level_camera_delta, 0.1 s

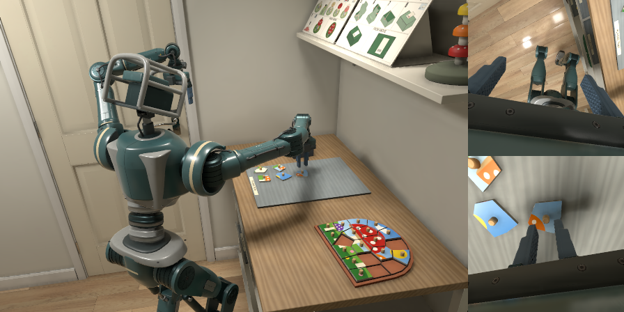R 257 767 1438, 0 100 0, 95 0 30, 25. L -271 445 1502, 0 100 0, 86 0 -52, 110. Base. Camera 834, -3 44 90, 100 7 0

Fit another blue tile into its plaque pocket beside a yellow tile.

R500517499 L500500500 B500500500
